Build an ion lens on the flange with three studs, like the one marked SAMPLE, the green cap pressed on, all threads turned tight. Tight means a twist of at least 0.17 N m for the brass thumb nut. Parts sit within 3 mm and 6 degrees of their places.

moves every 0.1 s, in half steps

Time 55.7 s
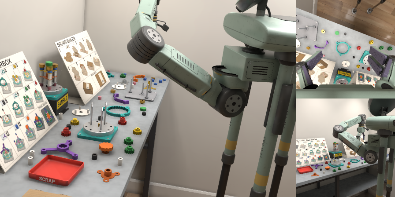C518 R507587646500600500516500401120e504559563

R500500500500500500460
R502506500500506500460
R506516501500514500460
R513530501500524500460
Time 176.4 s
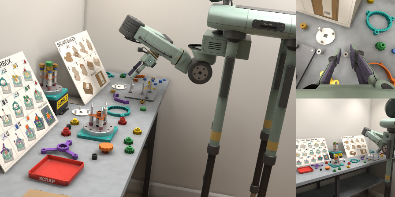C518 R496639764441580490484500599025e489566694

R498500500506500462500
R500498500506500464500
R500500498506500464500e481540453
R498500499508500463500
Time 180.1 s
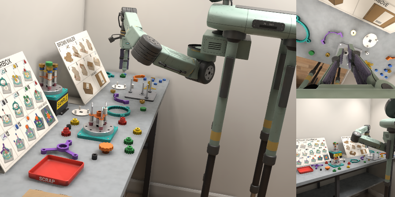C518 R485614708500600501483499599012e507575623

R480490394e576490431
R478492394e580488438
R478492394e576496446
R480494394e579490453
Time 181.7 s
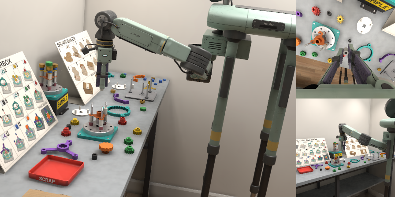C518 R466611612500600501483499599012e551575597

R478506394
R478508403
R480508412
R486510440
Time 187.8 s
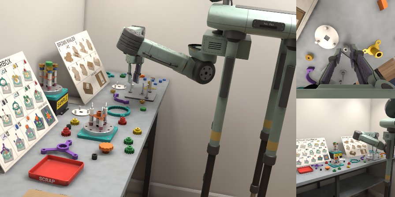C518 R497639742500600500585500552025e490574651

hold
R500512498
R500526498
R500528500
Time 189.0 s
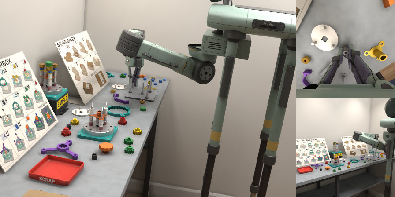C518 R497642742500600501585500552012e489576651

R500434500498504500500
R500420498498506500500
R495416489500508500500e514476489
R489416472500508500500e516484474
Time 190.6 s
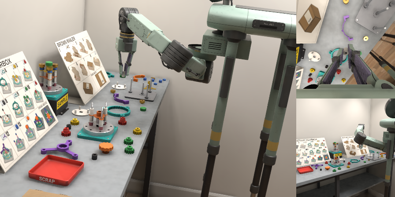C518 R485611676500600501596500529012e534574603

R483500389498510499500e577496470
R483500391498510500500e575490479
R482500387498510500500e565500481
R484500385498510500500e554510484
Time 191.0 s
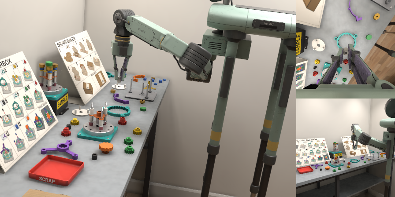C518 R481611649500600501598500521012e550573597

R485500389498510500500e550494493
R483500389498510500500e544494494
R482498387498510500500e529508493
R482502387498510500500e524502497
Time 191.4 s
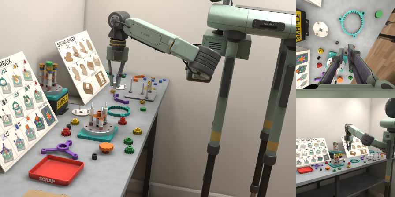C518 R478611624500600501599500513012e559574595

R481502390498510500500e521488501
R483500389498510500500e511492502
R480500388499510502500
R481502391498510500500
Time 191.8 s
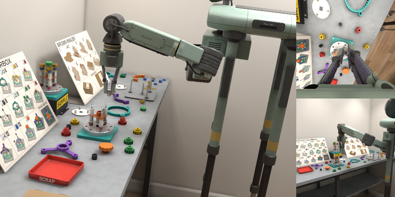C518 R474612600500600501600500506012e561574595

R481504398498510500500
R483506408498508500500
R485508434498506500500
R489510460498504500500
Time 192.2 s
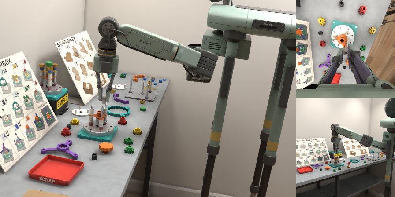C518 R471613583500600501600500501012e557576595

R492506483
hold
R499500502
hold
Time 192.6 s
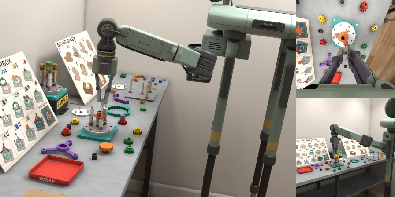C518 R471613581500600500600500500012e557577595

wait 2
R500506500
R498510500
R500514500500502500500
R500518500
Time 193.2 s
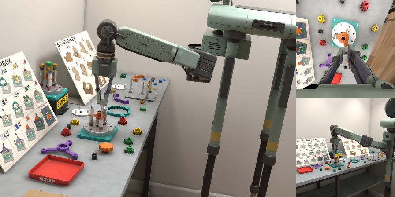C518 R471615581500600500600500500012e557578595

R500534500
R500550500
R500550500
R500536500500500500510
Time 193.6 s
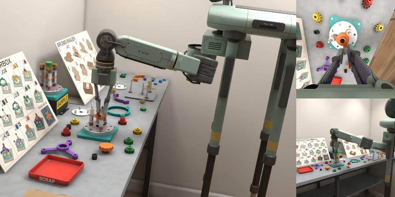C518 R471623581500600500600500500012e558582593

R500520500500500500507
R500508500
hold
R500500500
hold
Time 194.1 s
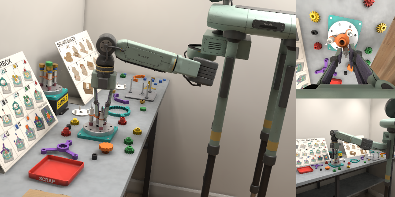C518 R471627581500600500600500499019e559584593

hold
R500480500
R500456500
R500432500
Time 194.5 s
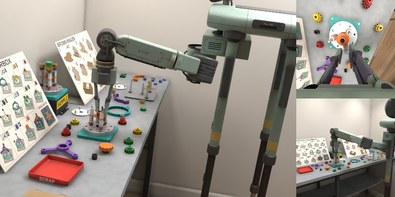C518 R471621581500600500600500500019e558581594

R501418504
R505422521
R512440542500502500512
R521458571500504500500
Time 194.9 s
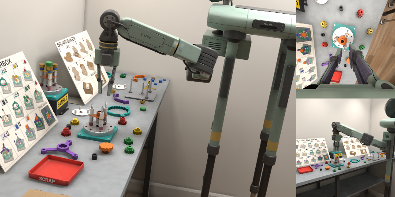C518 R472606588500600500600500499023e557574596

R527472592500506500500
R530484604500506500500
R530492604502506500500
R531498606502506500500
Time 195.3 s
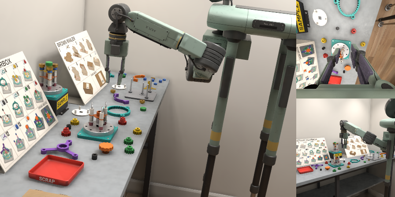C518 R479602610499600499600501494031e563570596

R531502606501506498500
R529504608501506498500e505484505
R529506606502506500500e501484506
R531508606e497486507
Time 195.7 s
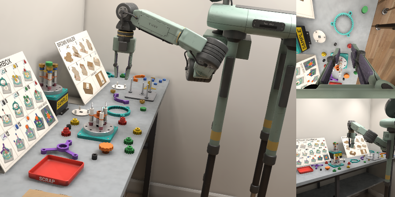C518 R485603633499600499599500490031e565567598

R531510608504504499500e482500502
R529510608504506499500
R529510606502506500500e462502503
R531512606502506500500
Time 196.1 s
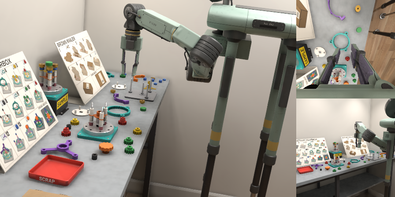C518 R491605653499600499599500487031e560566599

R529514606502506500500e443502509
R529514606502506500500e429506512
R529516608502506500500e427496521
R531518608502506500500e416502528
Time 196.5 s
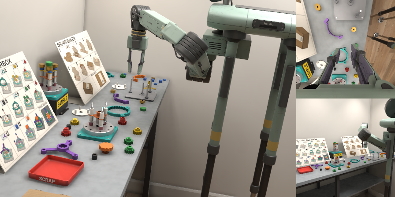C518 R499608678499600499598500482031e546565602

R531518610502506500500e414494536
R528518604504506499500e412494545
R528520604502506500500e400500556
R531522606502506500500e390512566
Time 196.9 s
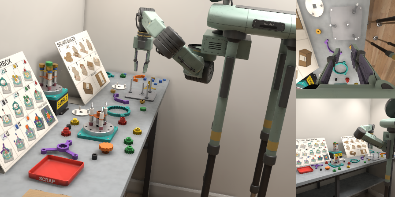C518 R504612698499600499598500478031e526564612

R529522606502506500500e389516579
R528524604e395516590
R528526602502504500500e402522599
R528528602502506500500e416516606
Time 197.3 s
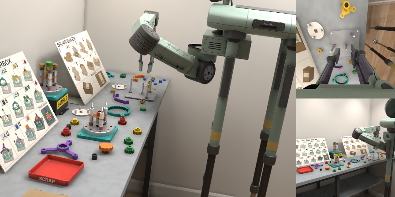C518 R511617720499600499597500474031e503567632

R528532604502506500500e421524613
R530538602502506500500e438518613
R529544598502506500500e455506609
R524550587502506500500
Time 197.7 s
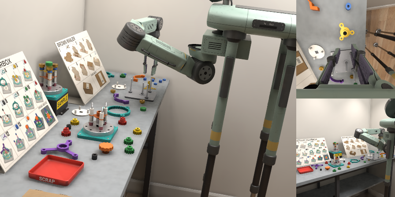C518 R518626744500600499595500470031e490569656

R519554572502506501500e469528581
R510548545e472550556
R503536520502502500500e481544525
R501520506
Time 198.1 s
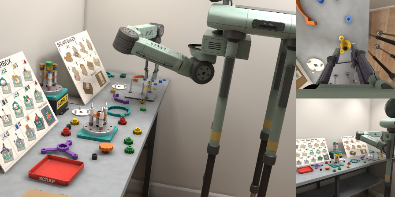C518 R520635752500600499595500467031e485576669

R500506502
hold
hold
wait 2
R500518500
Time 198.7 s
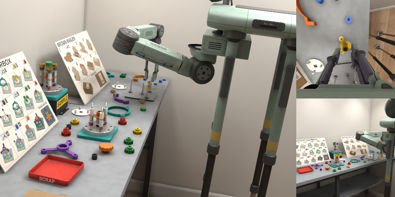C518 R520635752500600500594500467031e485577669

R498534500
R498534499
R500526500502500500482
R500516500
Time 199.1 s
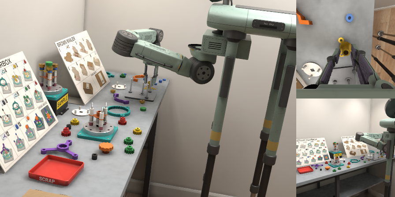C518 R519642752500600500594500467031e484580669

R500506500500500500500
hold
R500500500
hold
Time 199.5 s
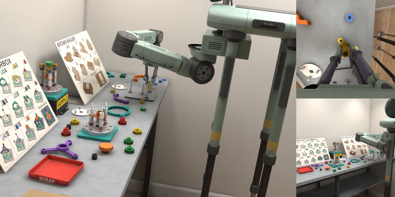C518 R520643752500600500594500467020e484580669

hold
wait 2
R500480500
R500454498
R498430490500494500500
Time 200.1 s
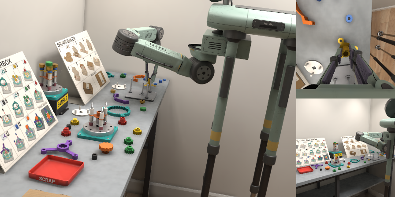C518 R519638752500600500594500467020e484578669

R493416477500488500500
R484422448500482500500
R476434421500480500500
R470450404498478500500
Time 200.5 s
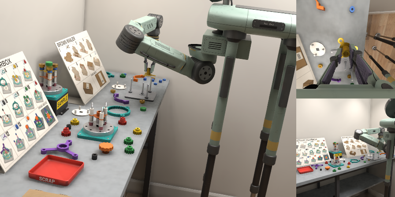C518 R516622742500600501598501478020e489572656

R468462399498478499500
R467472395498478499500
R467476393498480500500
R467480391498478500500e577504388
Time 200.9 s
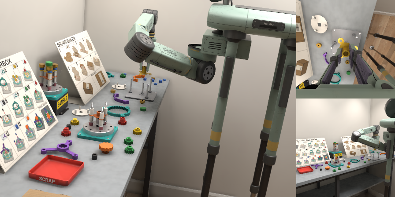C518 R509615720500600501600500494020e499575632

R467484393498478499500e589496395
R467486391498478499500e605486402
R465488393498480500500e602494417
R467490393498478500500e607492428
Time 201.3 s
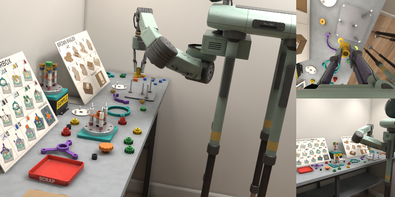C518 R501612694500600500599500512020e520574611

R467490391500478500500e605496439
R465490391500478500500e606488453
R464492389498478500500e592498462
R467494393498480500500e582494475
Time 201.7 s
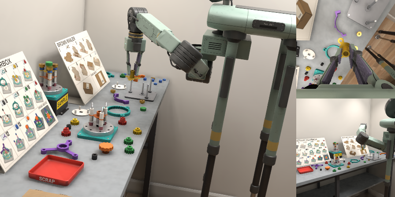C518 R495610673500600501596500526020e542573600

R465496391498478500500e580486482
R465496391498478500500e564496485
R465496393498480500500e542508488
R465498391498478500500e537510490
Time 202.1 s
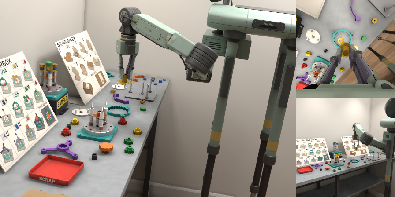C518 R487609647500600501590499543020e556573596

R464498389498478500500e539486499
R464498389498478500500e531480503
R465498391499478502500e516494500
R463502394499478502500e503506497
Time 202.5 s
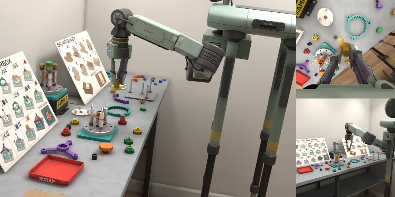C518 R481608627500600501583499555020e562571596

R463502392498478500500
R465504393498480500500
R465506393498480500500
R467508401498480500500
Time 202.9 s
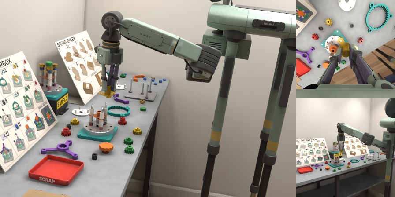C518 R473609603500600501574499568020e560573596

R469508411498480500500
R475512434498484500500
R483514461498490500500
R490508484
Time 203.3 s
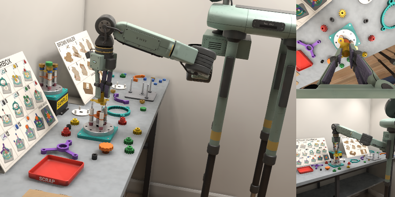C518 R468612588500600501565499576020e555574596

R497502497498498500500
hold
hold
R498504500
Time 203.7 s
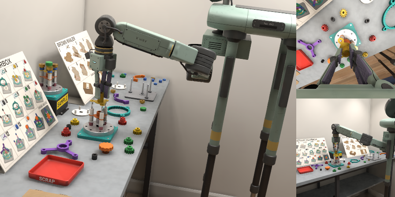C518 R468612588500600500565500576020e555574596

R498510500500498500500
R500516500
R500518500
R500526500
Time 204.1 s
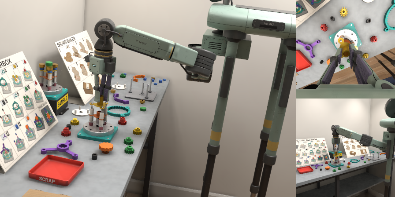C518 R468615588500600500564500577020e555576595

R500530500500500502510
R500520500500500502506
R500508500500500500500
hold
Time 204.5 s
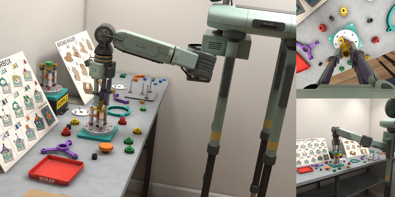C518 R468619588500600500564500577026e556578595

hold
hold
R500478500
R500456500
R501440504500504500500
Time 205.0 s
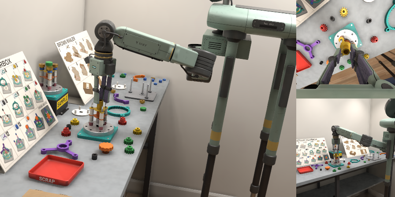C518 R468615588500600500564500577026e556576595

R505436511500508500503
R520442534500510500500
R535454562500512500500
R546472582500512500500
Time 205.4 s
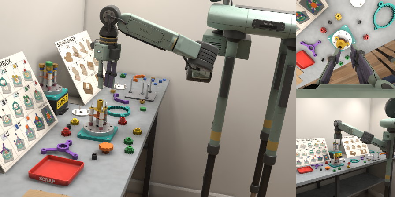C518 R472603595499600500569501572029e558570597

R551486595500512500500
R552496601501512498500
R548500600501512498500
R546502602502512500500
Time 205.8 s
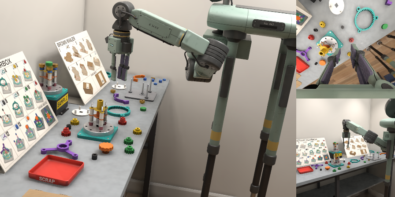C518 R483601616499600499575501566029e567568597

R548504602502512500500
R547508604501512498500
R542510601501512498500e496504499
R542512601502512500500e490502500
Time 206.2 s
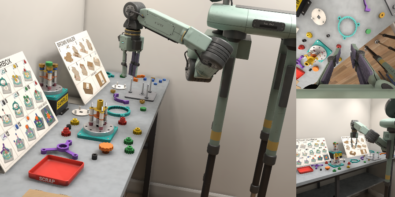C518 R492602638499600499581501559029e569567598

R543512605504512499500e484498502
R541512606504512499500e470498503
R539516608502512500500e456498504
R538516604501512498500e442500505
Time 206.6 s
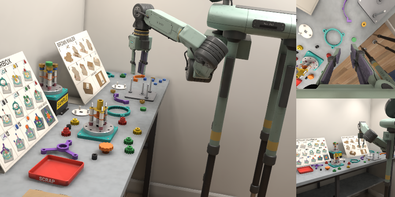C518 R501605660499600499586501551029e563566598

R536516604501512498500e430498510
R534518605502512500500e415502515
R535518607502512500500e407498524
R533520607504512499500e396496538
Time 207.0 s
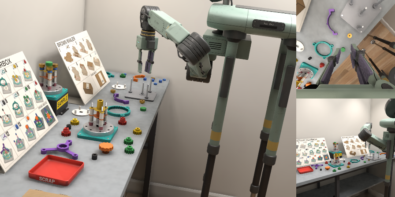C518 R508608679499600499590501544029e546565602

R533520609502512500500e392490549
R531520606502512500500e389490562
R531522606502512500500e374506578
R529524606502512500500e363524593
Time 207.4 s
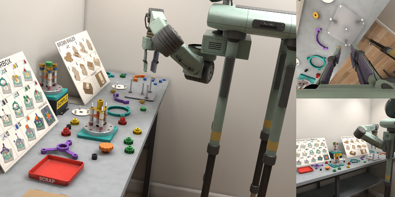C518 R516612705499600499594501535029e521563616

R527524607502512500500e375522607
R525526609502512500500e388520620
R525526607502512500500e415508620
R524528605504512499500e427520628
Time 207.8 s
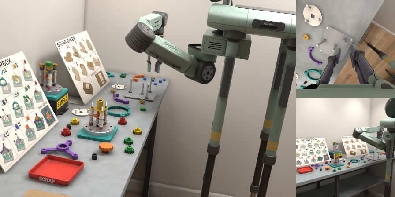C518 R521618728500600499597501526029e498566642

R522530606502512500500e440516625
R520534606502512500500e450524629
R518536605502512500500e461534626
R518542605502512500500e472532619
